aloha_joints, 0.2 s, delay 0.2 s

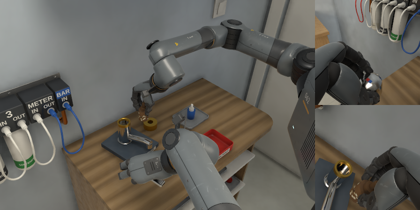R joints 76 59 -63 98 -125 96 -88, 596 -162 180, 1 1 -100, 76 -65 0, 25, tips 15 27 123, 25 68 124, 6 70 125, -14 62 121. L joints 59 74 -51 122 -132 66 -68, 560 103 191, 30 -50 -81, -85 -53 1, 32, tips 17 -22 123, 26 -72 125, 6 -69 124, -14 -43 57. Torso joints 592. Base. Camera 434 596 796, 12 -78 -61, -99 -16 2
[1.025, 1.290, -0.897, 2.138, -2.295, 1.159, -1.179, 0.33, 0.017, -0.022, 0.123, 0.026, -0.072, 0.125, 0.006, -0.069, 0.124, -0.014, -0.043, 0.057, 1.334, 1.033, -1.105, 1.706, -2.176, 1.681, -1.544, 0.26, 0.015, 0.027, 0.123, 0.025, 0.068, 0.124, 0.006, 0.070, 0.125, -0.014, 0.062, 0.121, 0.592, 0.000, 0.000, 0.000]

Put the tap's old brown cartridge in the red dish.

[1.021, 1.289, -0.900, 2.139, -2.302, 1.157, -1.176, 0.18, 0.024, -0.067, 0.103, 0.024, -0.045, 0.116, 0.006, -0.047, 0.114, -0.014, -0.043, 0.057, 1.263, 1.119, -1.130, 2.009, -2.130, 1.863, -1.160, 0.11, 0.022, 0.069, 0.102, 0.024, 0.040, 0.113, 0.006, 0.053, 0.118, -0.014, 0.062, 0.121, 0.595, 0.000, 0.000, 0.000]
